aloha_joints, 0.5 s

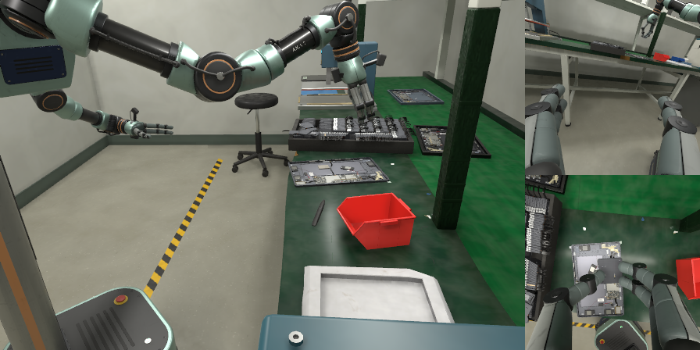R joints 54 22 58 7 -96 112, 683 -467 930, 25 -18 -95, -59 -81 -1, 19, tips 0 -19 144, 12 16 146, -12 16 146. L joints 8 33 43 126 -85 -23, 480 348 744, 51 -86 -9, -85 -51 14, 126, tips 0 75 145, 12 -74 147, -12 -74 147. Torso joints 662. Camera -78 -1029 1191, 56 72 -41, 78 -63 -4
[0.147, 0.573, 0.744, 2.190, -1.481, -0.396, 1.00, 0.000, 0.075, 0.145, 0.012, -0.074, 0.147, -0.012, -0.074, 0.147, 0.935, 0.376, 1.014, 0.118, -1.680, 1.963, 0.15, 0.000, -0.019, 0.144, 0.012, 0.016, 0.146, -0.012, 0.016, 0.146, 0.662]

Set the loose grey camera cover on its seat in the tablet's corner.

[0.133, 0.580, 0.774, 2.199, -1.469, -0.380, 1.00, 0.000, 0.075, 0.145, 0.012, -0.074, 0.147, -0.012, -0.074, 0.147, 0.938, 0.377, 1.018, 0.118, -1.687, 1.962, 0.03, 0.000, -0.016, 0.143, 0.012, 0.013, 0.145, -0.012, 0.014, 0.145, 0.610]
